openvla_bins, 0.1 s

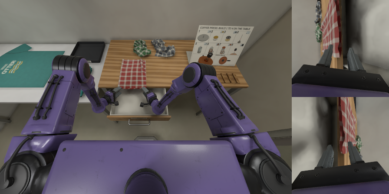R -13 -49 784, -47 -58 66, -15 -68 -71, 42. L -214 -51 784, 47 -53 71, -19 72 67, 42. Base. Head 0 62. Camera 1523, 0 -47 -88

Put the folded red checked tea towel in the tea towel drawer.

128 124 131 128 128 128 114 127 123 131 128 128 128 114 128 128 128 128 128
